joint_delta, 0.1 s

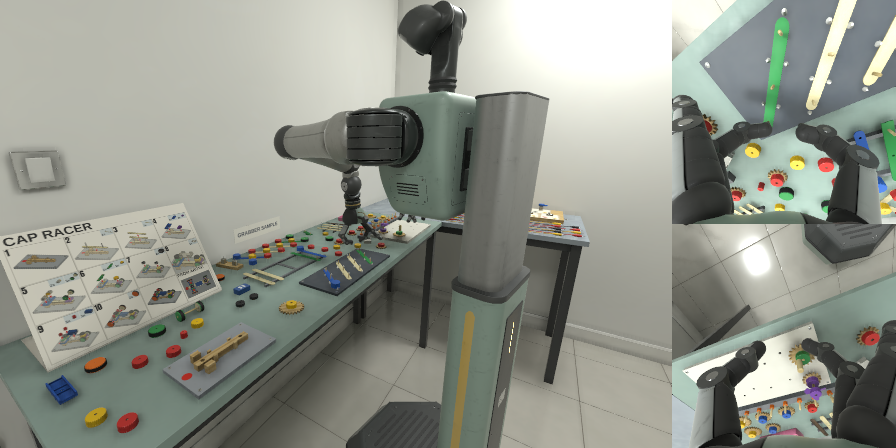R joints 114 90 -121 126 -84 -4 42, 348 -442 113, 1 0 -100, 11 99 0, 41, tips 0 -31 145, 23 102 129, 0 28 146, -23 102 129. L joints 89 -3 -106 90 -69 1 71, 426 -113 59, -4 -9 -100, 38 92 -9, 24, tips 0 22 129, 23 -98 134, 0 -20 130, -23 -102 129. Torso joints 743. Base. Camera -343 751 460, 69 -67 -27, -70 -71 -1

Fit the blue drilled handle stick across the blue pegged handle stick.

R500500500500500501500501t500500500i500501500m500500500r500501500 L524533490459495529523501t500501500i500496497m500500500r500500500 B500500500
